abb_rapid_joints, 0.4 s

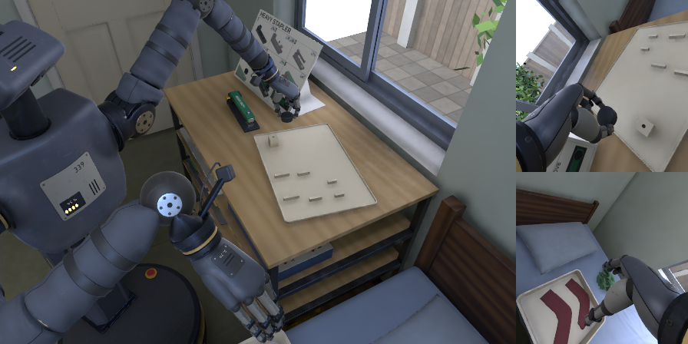R joints 98 18 -68 84 61 -98 59, 610 -37 309, 0 0 -100, 100 0 0, 96, tips 15 -12 123, 21 106 124, 4 106 125, -13 107 122, -28 104 102. L joints -11 134 -73 95 64 34 67, 270 697 106, 1 0 -100, -94 -33 -1, 23, tips 17 -20 124, 17 -71 125, 7 -45 62, -10 -43 56, -22 -42 51. Torso joints 602. Base. Camera 806 -273 880, -41 60 -69, 84 54 -3
T_ROB_R: MoveAbsJ [97.9,17.7,-68.4,84.0,61.1,-97.9,59.0], vmax, fine, tool0;
T_ROB_R: g_MoveTo 96.0;
T_ROB_R: Set_thumb [14.9,-12.0,123.1];
T_ROB_R: Set_index [21.1,105.6,124.2];
T_ROB_R: Set_middle [3.9,106.3,125.3];
T_ROB_R: Set_ring [-12.5,106.7,121.6];
T_ROB_R: Set_little [-28.1,104.3,102.2];
T_ROB_L: MoveAbsJ [-10.9,134.0,-72.9,95.3,64.0,33.8,67.0], vmax, fine, tool0;
T_ROB_L: g_MoveTo 22.6;
T_ROB_L: Set_thumb [17.2,-20.2,124.3];
T_ROB_L: Set_index [16.9,-70.6,125.4];
T_ROB_L: Set_middle [6.7,-44.8,62.5];
T_ROB_L: Set_ring [-9.9,-42.7,55.5];
T_ROB_L: Set_little [-22.0,-42.0,50.6];
Set_torso [602.4];
Set_base [0.0,0.0,0.0];

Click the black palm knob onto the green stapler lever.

T_ROB_R: MoveAbsJ [97.9,17.7,-68.4,84.1,61.1,-97.9,59.0], vmax, fine, tool0;
T_ROB_L: MoveAbsJ [-0.9,134.8,-92.2,98.5,63.0,43.1,57.3], vmax, fine, tool0;
T_ROB_L: g_MoveTo 7.3;
T_ROB_L: Set_thumb [21.1,-55.3,112.2];
T_ROB_L: Set_index [20.2,-36.3,111.9];
T_ROB_L: Set_middle [6.8,-44.8,62.4];
T_ROB_L: Set_ring [-10.0,-42.6,55.6];
T_ROB_L: Set_little [-21.5,-42.0,50.9];
